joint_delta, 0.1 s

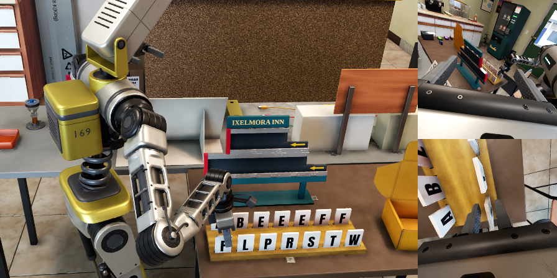R joints -33 56 4 138 -142 86 60, 254 -328 867, 17 -7 -98, -40 -92 0, 28. L joints -2 32 53 137 -53 88 -22, 269 241 1222, 38 -92 -7, -92 -39 8, 110. Torso joints 476. Base. Camera -347 -1195 1804, 45 74 -50, 87 -50 4

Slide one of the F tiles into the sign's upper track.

R501500500500500500500472 B500500500
